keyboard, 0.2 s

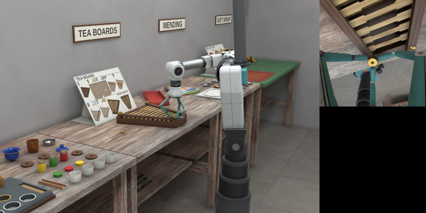R 90 651 2084, 0 100 0, 99 0 17, 33, tips 0 -23 167, 20 12 167, -20 12 167. Base. Camera 687, 0 26 97, 100 -1 0

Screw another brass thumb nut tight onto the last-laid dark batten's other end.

> q24
